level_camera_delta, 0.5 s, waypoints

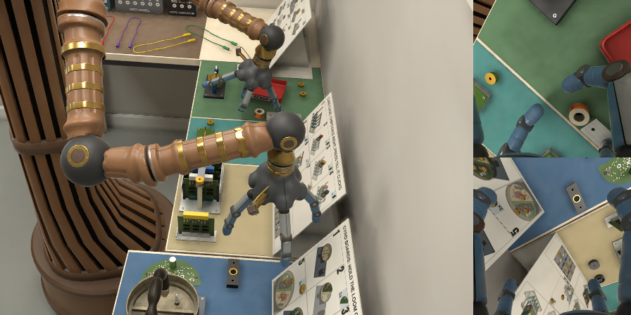R 130 960 832, 0 100 0, -21 0 98, 195, tips 0 -110 179, 109 0 179, 0 109 179, -109 0 179. L 71 1126 1533, -29 96 4, 14 0 99, 44, tips 0 32 163, 146 0 158, 0 -32 163, -146 0 157. Base. Camera 1973, 3 67 74, 100 -5 0

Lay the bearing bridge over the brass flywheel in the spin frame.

R500500500 L501486499500501501504t500502500i500500500m500498500r501500500 B500500500
